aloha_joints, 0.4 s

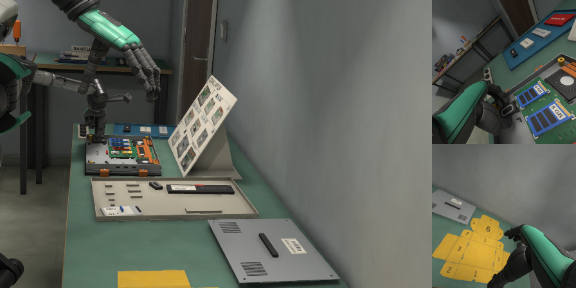R joints 8 136 41 107 121 -74 43, 438 -196 443, 0 0 -100, 100 0 0, 96, tips 15 -12 123, 21 106 124, 4 106 125, -13 107 122, -28 104 102. L joints 100 106 -110 56 63 -55 70, 155 889 40, -1 4 -100, 27 -96 -4, 27, tips 14 -26 124, 24 -68 125, 6 -68 124, -10 -43 56, -22 -42 51. Torso joints 210. Base. Camera 650 -1222 658, -4 96 -27, 99 6 8
[1.738, 1.858, -1.912, 0.970, 1.099, -0.957, 1.228, 0.28, 0.014, -0.026, 0.124, 0.024, -0.068, 0.125, 0.006, -0.068, 0.124, -0.010, -0.043, 0.056, -0.022, -0.042, 0.051, 0.133, 2.375, 0.716, 1.868, 2.119, -1.289, 0.749, 1.00, 0.015, -0.012, 0.123, 0.021, 0.106, 0.124, 0.004, 0.106, 0.125, -0.013, 0.107, 0.122, -0.028, 0.104, 0.102, 0.210, 0.000, 0.000, 0.000]

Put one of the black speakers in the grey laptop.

[1.729, 1.883, -1.833, 1.001, 1.071, -1.010, 1.202, 0.30, 0.015, -0.025, 0.124, 0.024, -0.068, 0.125, 0.006, -0.069, 0.125, -0.010, -0.040, 0.059, -0.021, -0.041, 0.051, 0.133, 2.374, 0.715, 1.868, 2.118, -1.289, 0.749, 1.00, 0.015, -0.012, 0.123, 0.021, 0.106, 0.124, 0.004, 0.106, 0.125, -0.013, 0.107, 0.122, -0.028, 0.104, 0.102, 0.210, 0.000, 0.000, 0.000]
